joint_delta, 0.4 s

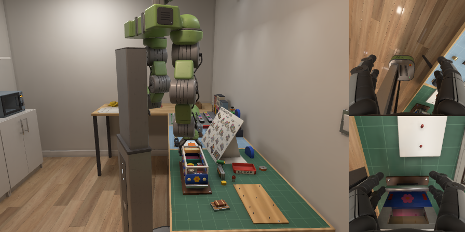R joints -57 -29 36 89 142 116 -140, 237 47 863, 1 3 -100, 93 -36 0, 98, tips 19 -57 146, 18 57 147, -18 58 147, -18 -58 146. L joints 92 -22 57 81 69 -159 158, 68 549 1005, 0 -1 -100, 100 1 0, 126, tips 18 74 147, 18 -74 147, -18 -74 147, -18 74 147. Torso joints 841. Base. Camera -375 -1106 1407, 39 89 -24, 92 -40 0

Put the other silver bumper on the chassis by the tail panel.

R499505497484488508496501t500500500i500500500m500490501r500511501 B500500500
